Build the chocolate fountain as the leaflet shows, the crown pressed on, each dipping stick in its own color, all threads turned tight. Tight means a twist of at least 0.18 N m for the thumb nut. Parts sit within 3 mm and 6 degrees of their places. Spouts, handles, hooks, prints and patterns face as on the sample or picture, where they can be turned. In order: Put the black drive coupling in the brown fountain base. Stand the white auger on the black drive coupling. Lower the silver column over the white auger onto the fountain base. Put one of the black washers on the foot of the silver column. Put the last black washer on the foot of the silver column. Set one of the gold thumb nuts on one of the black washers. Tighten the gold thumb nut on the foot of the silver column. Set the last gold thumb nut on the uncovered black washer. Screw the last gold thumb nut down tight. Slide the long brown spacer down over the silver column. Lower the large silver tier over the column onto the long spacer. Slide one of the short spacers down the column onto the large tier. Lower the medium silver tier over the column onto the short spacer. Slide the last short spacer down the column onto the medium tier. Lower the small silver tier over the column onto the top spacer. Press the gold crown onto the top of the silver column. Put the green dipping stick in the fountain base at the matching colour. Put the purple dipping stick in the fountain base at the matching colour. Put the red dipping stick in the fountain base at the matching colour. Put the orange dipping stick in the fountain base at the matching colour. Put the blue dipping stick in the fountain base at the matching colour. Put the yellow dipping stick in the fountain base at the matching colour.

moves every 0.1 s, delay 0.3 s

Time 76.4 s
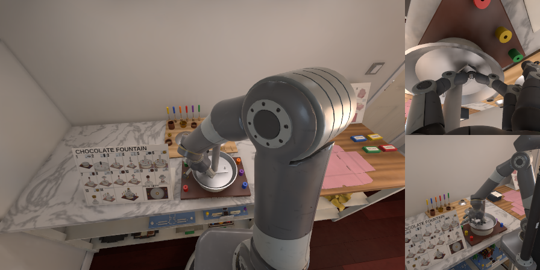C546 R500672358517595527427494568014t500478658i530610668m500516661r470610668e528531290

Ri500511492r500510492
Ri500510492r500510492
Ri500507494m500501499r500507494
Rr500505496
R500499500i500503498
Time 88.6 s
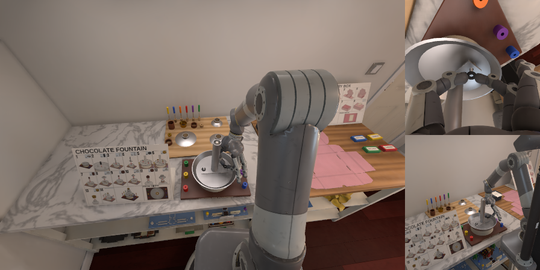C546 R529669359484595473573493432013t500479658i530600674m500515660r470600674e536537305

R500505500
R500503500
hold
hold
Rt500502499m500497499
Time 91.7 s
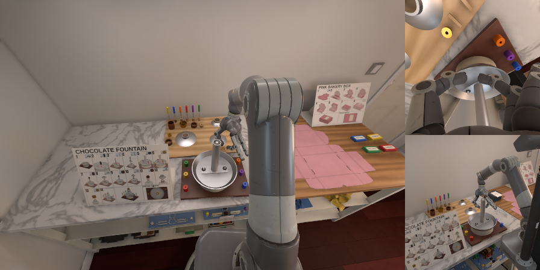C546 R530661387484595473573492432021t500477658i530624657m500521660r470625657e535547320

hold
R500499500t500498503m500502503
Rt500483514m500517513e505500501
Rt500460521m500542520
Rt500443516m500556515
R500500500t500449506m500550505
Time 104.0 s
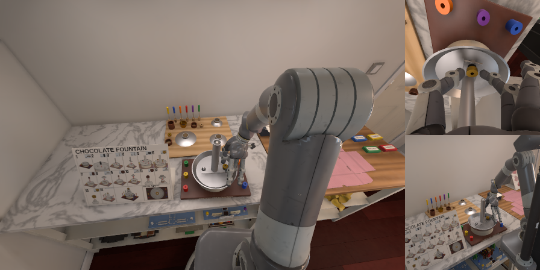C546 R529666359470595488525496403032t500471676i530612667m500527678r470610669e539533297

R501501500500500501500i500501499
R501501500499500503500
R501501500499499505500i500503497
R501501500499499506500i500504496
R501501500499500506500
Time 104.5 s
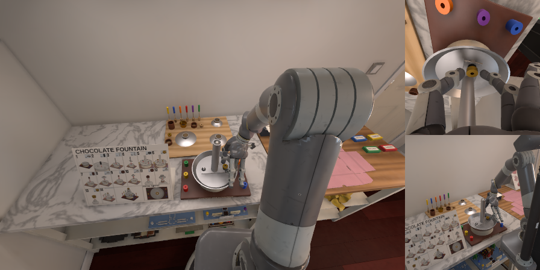C546 R530666359469594488525496403033t500471676i530621661m500527678r470624658e539533297

R501501499499500504500i500503497
R502501495499500502500
R503500492
R508500494i500503497
R513500495
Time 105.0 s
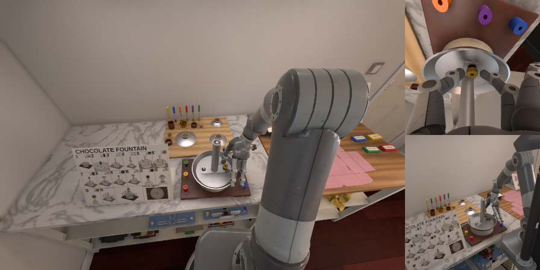C546 R530667359461591486526496404033t500471676i530621660m500527678r470625657e541534300

R515500489i500503497
R514500485t500506499i500503497
R505500501i500503497
R495501523t500510498i500503497
R490501536t500508498i500503497
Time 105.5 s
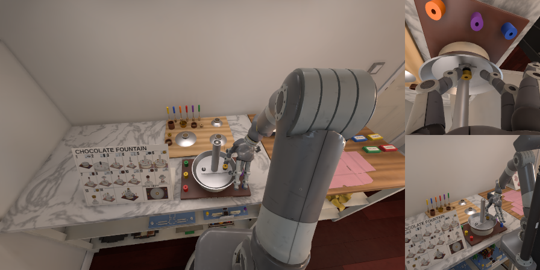C546 R535667356460590486526496403039t500464677i530619662m500527678r470625657e543534298

R490501533t500502499
R493500510t500499500i500505496
R494499488t500497501i500506495
R489499483m500496500
R485499488i500505496
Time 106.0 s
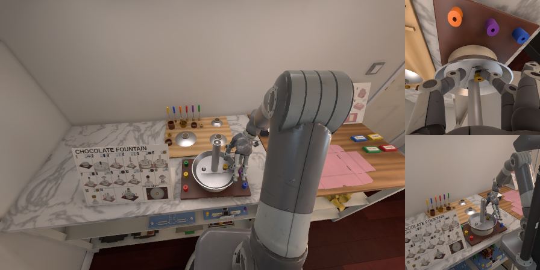C546 R534667366460590485526495404034t500473675i530616665m500530679r470625657e542538306

R484500495i500505496
R484500501i500505496m500495499
R484499509i500503497
R486499513m500493498
R495500497m500492498
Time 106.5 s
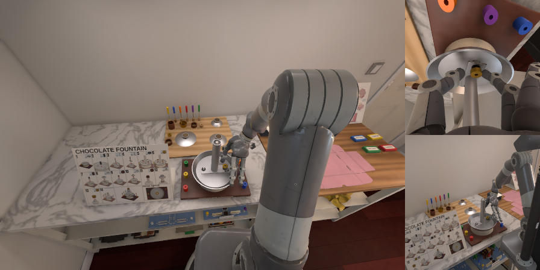C546 R528667362460590485526496404037t500471676i530622660m500531679r470625657e541536303

R505500475m500491498
R510499463m500496499
R510499467m500502500
R507500490
R507501512m500504501
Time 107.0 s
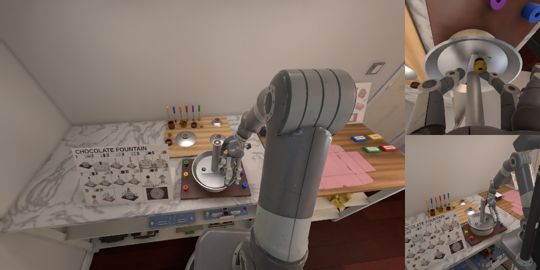C546 R524667359460590485526496404031t500471676i530624657m500525678r470625657e540535300

R511501517t500504499
R515501511
R517500504t500504499
R517500499t500505499
R517500491t500507498
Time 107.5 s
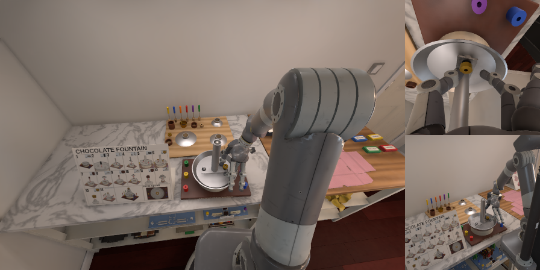C546 R528667356460590485527496404036t500468677i530625657m500527678r470625657e541533298

R514500486t500509498
R505500501
R495501523t500511498
R489501536t500507498
R489500533t500501500
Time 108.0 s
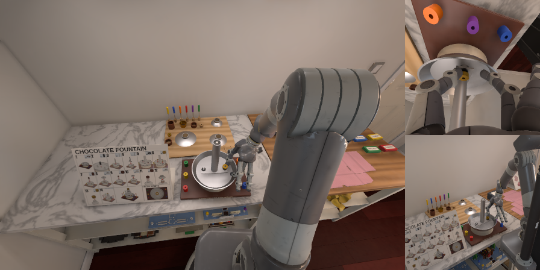C546 R536667355460591486526497403039t500465677i530625657m500527678r470625657e543533298

R493500510t500496501
R494500489m500495499
R490500484m500493499
R486499489m500495499
R484500495m500495499
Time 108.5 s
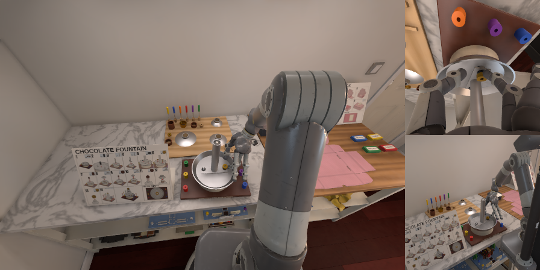C546 R533667366460591485527495404035t500474675i530625657m500533679r470625657e541538306

R483500500m500494498e499498498
R484500509m500493498
R487500517
R492499514m500491498
R498499506
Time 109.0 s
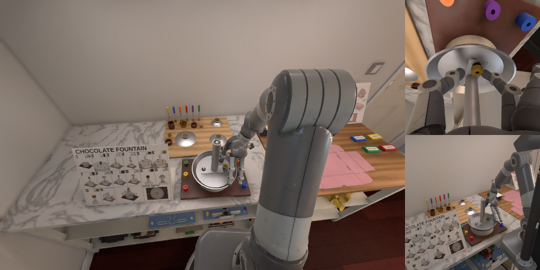C546 R526667362460590485526496404036t500471676i530625657m500530679r470625657e540536303

Rm500493498
Rm500495499
hold
R502500496m500497500
R506500481m500499500
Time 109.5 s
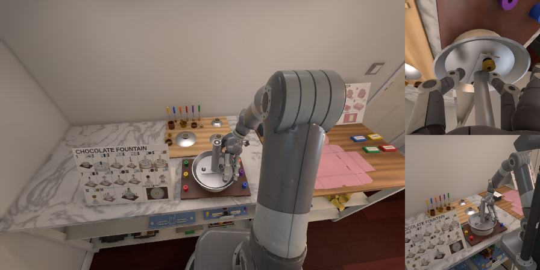C546 R522667366460590485526496404031t500471676i530625657m500525677r470625657e539537305

R509500467
R511500462m500504501
R510500471m500505501
R506500495
R508501513
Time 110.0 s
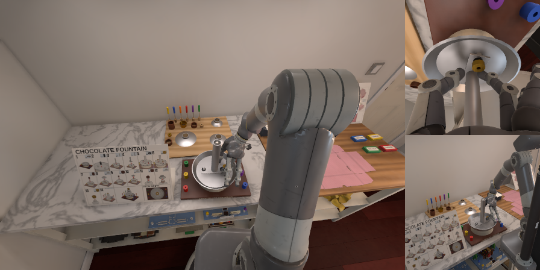C546 R524667359460590486526496403027t500471676i530625657m500522677r470625657e540534300

R513501516t500503499m500502500
R516500510t500503499
R517500504t500505498
R517500498
R516500488t500508498
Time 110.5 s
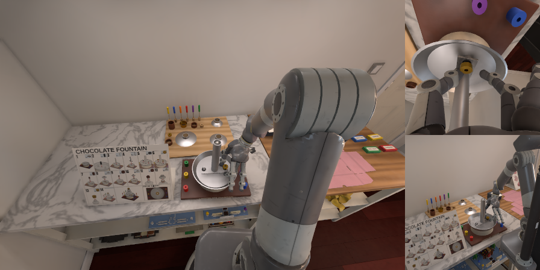C546 R528667356460590485527496404036t500467677i530625657m500527678r470625657e541534298

R512500487
R503500505t500511498
R493500527t500511498
R488501538
R490501530t500499500
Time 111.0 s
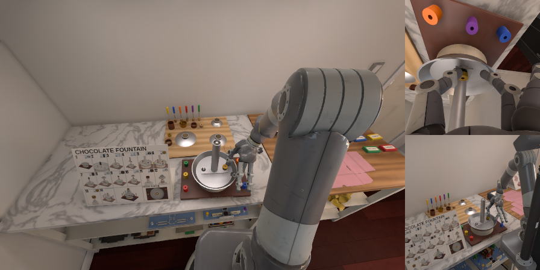C546 R536667354460591486526497403039t500466676i530625657m500527678r470625657e543534298

R494500504t500496501
R493499486t500495501m500494499
R489499484m500494499
R486500491m500495500
R484500497
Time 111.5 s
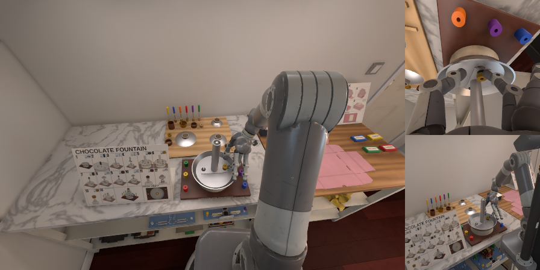C546 R533667366460591485526495404035t500474675i530625657m500532678r470625657e542538306

R483500502m500494499
R483500511
R488500511m500492498
R498500493m500491498
R506499472m500492498
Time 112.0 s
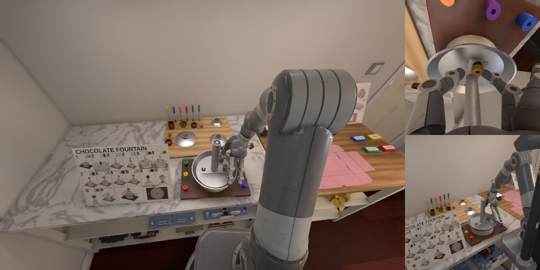C546 R526667362460590485526496404037t500471676i530625657m500531679r470625657e540536303

R510498462m500497499
R510500470m500503500
R507501496m500504501
R507501514m500504501
R512501516t500504500
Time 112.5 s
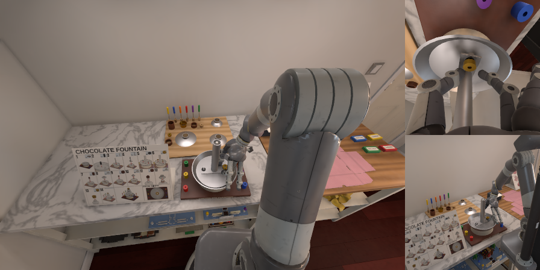C546 R526667355460591486526496403029t500471676i530625657m500523677r470625657e540533297

R516500510t500504499
R517500504t500505499
R517500498
R517500488t500508498
R513500487
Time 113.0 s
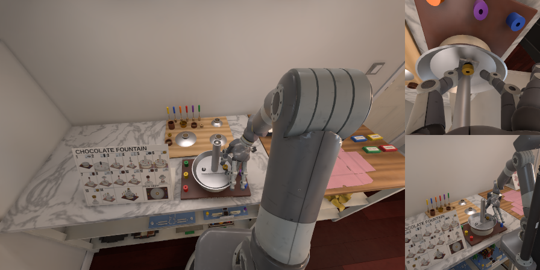C546 R530667357460590485527496404037t500467677i530625657m500527678r470625657e541534299

R502500506t500511497
R493501527t500510498
R489501538t500506499
R490500530t500499500
R493500504t500496501
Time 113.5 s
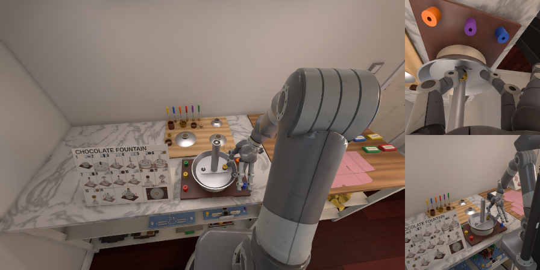C545 R536667357460590486525497403033t500471676i530625657m500527678r470625657e543534300

R493500486t500495501
R488500484m500495499
R485500491m500496500
R484500496m500495500
R484500502
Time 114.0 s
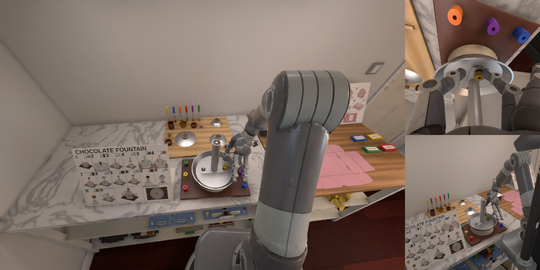C546 R532667364460591485527496404034t500472675i530625657m500530678r470625657e541537305

R485500511m500493499
R487500516m500493498e499505508
R493500512m500491497
hold
R501499501m500494498
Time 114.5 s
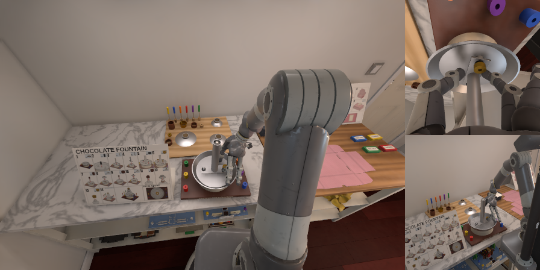C545 R525667364460590485526496404037t500471675i530625657m500531679r470625657e539536304

hold
R502500496
R505500481m500498500
R509499468m500501501
R511499462m500503501
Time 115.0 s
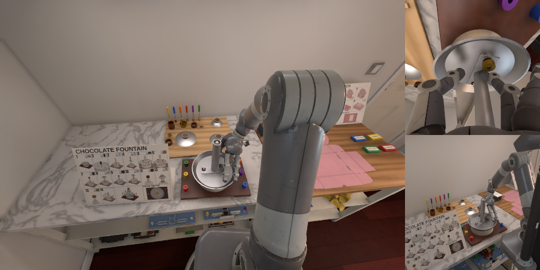C546 R523667366460590485526496404030t500471675i530625657m500525677r470625657e539537305

R510500471m500504501
R506500495m500504501
R507501514
R512501516t500504499
R516501510m500501500
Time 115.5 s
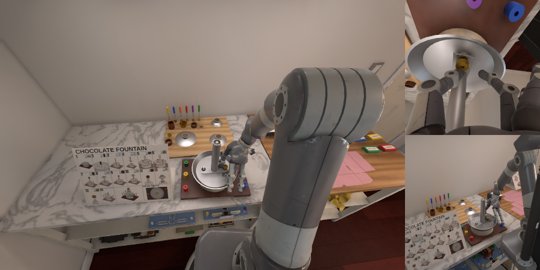C546 R526667352460590486526497403033t500467676i530625657m500524677r470625657e541532295

R517500504t500505499
R517500498t500506499
R516500488t500508499
R513500487
R504501505t500512497
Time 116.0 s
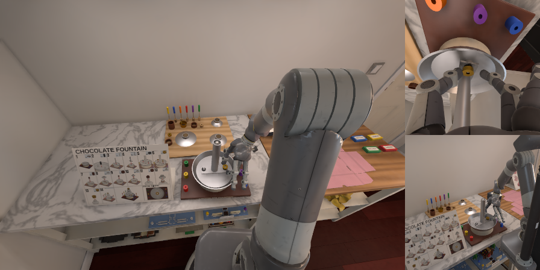C546 R532667357460590486526496404038t500466677i530625657m500527678r470625657e542534300

R495501525t500515497
R489501537
R490501530t500501500
R494500505t500496501
R493499487t500495501
